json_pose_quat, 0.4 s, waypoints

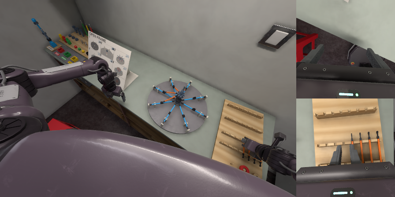R 356 -468 847, 51 -13 -85, -24 -97 0, 20. L 435 332 828, 0 0 -100, 0 -100 0, 110. Base. Camera 117 17 1483, 49 13 -86, 26 -96 0
{"right": {"position": [0.356, -0.468, 0.847], "rotation": [0.035, 0.955, -0.117, 0.271], "gripper": 0.020}, "left": {"position": [0.435, 0.332, 0.828], "rotation": [0.000, 1.000, 0.000, -0.001], "gripper": 0.110}, "base": [0.000, 0.000, 0.000]}

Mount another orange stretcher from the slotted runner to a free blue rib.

{"right": {"position": [0.344, -0.490, 0.824], "rotation": [0.033, 0.950, -0.110, 0.291]}, "left": {"position": [0.436, 0.332, 0.829], "rotation": [0.001, 1.000, 0.000, 0.000]}}
